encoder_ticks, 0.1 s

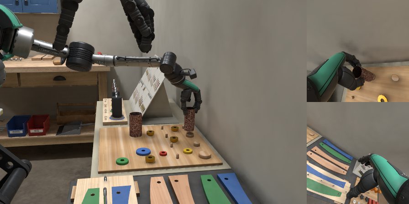R joints 108 88 -66 113 -91 91 -155, 418 -385 414, 0 0 -100, 100 0 0, 96, tips 15 -12 123, 21 106 124, 4 106 125, -13 107 122, -28 104 102. L joints 73 21 -62 49 29 -70 60, 713 244 107, 1 2 -100, -85 -53 -2, 34, tips 15 -22 124, 24 -70 125, 7 -71 125, -9 -41 57, -21 -40 52. Torso joints 289. Base. Camera 439 -808 445, 12 95 -27, 99 -12 1
3275,3045,1298,3334,1016,3081,285,96,15,-12,123,21,106,124,4,106,125,-13,107,122,-28,104,102,2880,2285,1342,2602,2381,1249,2734,34,15,-22,124,24,-70,125,7,-71,125,-9,-41,57,-21,-40,52,289,0,0,2048

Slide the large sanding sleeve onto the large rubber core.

3277,3045,1299,3335,1016,3083,286,96,15,-12,123,21,106,124,4,106,125,-13,107,122,-28,104,102,2857,2399,1337,2780,2411,1186,2763,19,16,-34,122,23,-65,124,6,-66,123,-10,-41,57,-21,-41,51,288,0,0,2048
